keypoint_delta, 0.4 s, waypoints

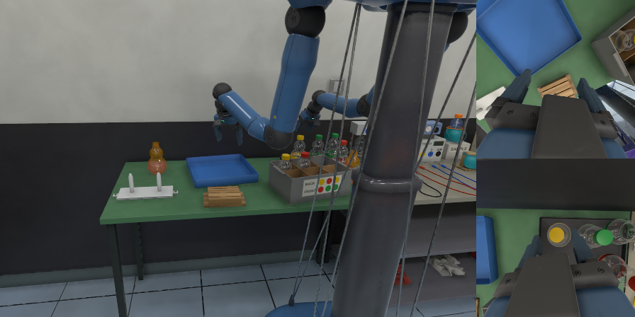R 360 434 1630, -20 85 49, 93 0 37, 60. L -26 402 1303, 14 96 26, 88 0 -47, 94. Base. Camera 636, 1 35 94, 100 -3 0

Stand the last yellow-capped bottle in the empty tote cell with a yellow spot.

R496539510500500501500499501 L500500500 B500500500
